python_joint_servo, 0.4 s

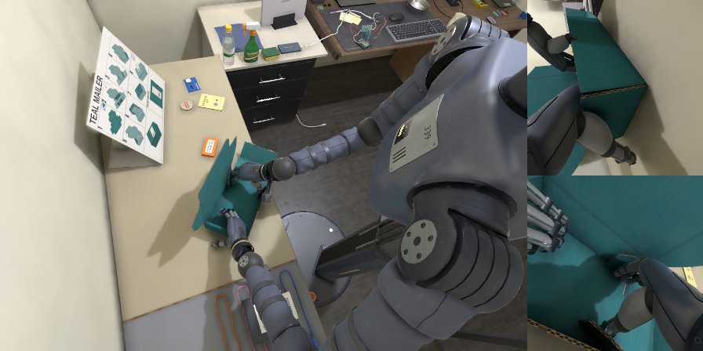R joints 4 4 -47 84 -23 -58 54, 420 3 843, 0 0 -100, 100 5 0, 88, tips 14 -5 125, 21 99 126, 4 98 125, -13 99 122, -28 99 105. L joints 6 43 -57 86 -28 -2 1, 433 189 839, 73 8 -68, -7 100 4, 93, tips 15 8 124, 19 -101 125, 4 -101 125, -13 -102 122, -27 -101 104. Torso joints 923. Base. Camera 313 380 1747, 6 -44 -90, -92 -38 12
right.servo_j([0.069, 0.078, -0.823, 1.458, -0.403, -1.013, 0.937])
right.gripper.move(0.088)
right.move_thumb(0.014, -0.005, 0.125)
right.move_index(0.021, 0.099, 0.126)
right.move_middle(0.004, 0.098, 0.125)
right.move_ring(-0.013, 0.099, 0.122)
right.move_little(-0.028, 0.099, 0.105)
left.servo_j([0.105, 0.753, -0.991, 1.505, -0.497, -0.033, 0.011])
left.gripper.move(0.093)
left.move_thumb(0.015, 0.008, 0.124)
left.move_index(0.019, -0.101, 0.125)
left.move_middle(0.004, -0.101, 0.125)
left.move_ring(-0.013, -0.102, 0.122)
left.move_little(-0.027, -0.101, 0.104)
torso.move(0.923)
base.move(0.000, 0.000, 0.000)

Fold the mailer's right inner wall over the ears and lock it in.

right.servo_j([0.077, 0.052, -0.826, 1.437, -0.412, -1.020, 0.936])
right.gripper.move(0.091)
right.move_thumb(0.015, -0.006, 0.125)
right.move_index(0.021, 0.098, 0.125)
right.move_middle(0.004, 0.099, 0.125)
right.move_little(-0.027, 0.099, 0.106)
left.servo_j([0.101, 0.728, -0.988, 1.467, -0.521, -0.061, -0.010])
left.gripper.move(0.078)
left.move_thumb(0.015, 0.007, 0.124)
left.move_index(0.029, -0.090, 0.127)
left.move_ring(-0.012, -0.101, 0.122)
torso.move(0.922)
